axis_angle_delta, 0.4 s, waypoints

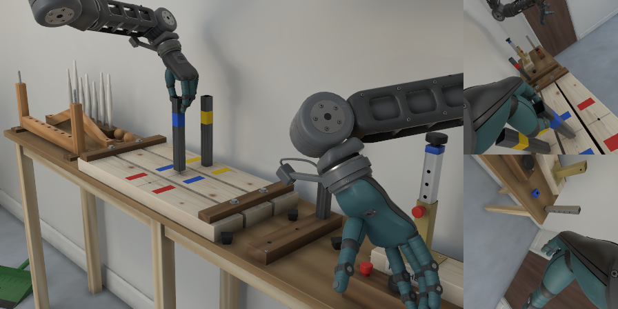R -233 -245 196, -76 -11 -64, 45 -79 -41, 96, tips 15 -12 123, 21 106 124, 4 106 125, -13 107 122. L 464 276 226, -1 1 -100, 50 87 1, 9, tips 18 -34 123, 21 -68 126, 5 -48 120, -10 -43 56. Base. Camera -816 -217 565, 91 25 -33, 27 -96 1

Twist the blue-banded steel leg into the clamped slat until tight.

right position: -0.2 -0.1 0.0; rotation: -0.49 0.87 -0.06 0.1; thumb: 0.0 0.0 0.0; index: 0.0 0.0 0.0
left position: -0.3 0.0 0.0; rotation: 0.00 0.00 1.00 38.2; gripper: 2.3; thumb: -0.1 1.1 0.0; index: 0.0 -1.1 0.0; middle: 0.0 -1.5 0.1; ring: 0.0 0.1 0.2
base: 0.0 0.0 0.0
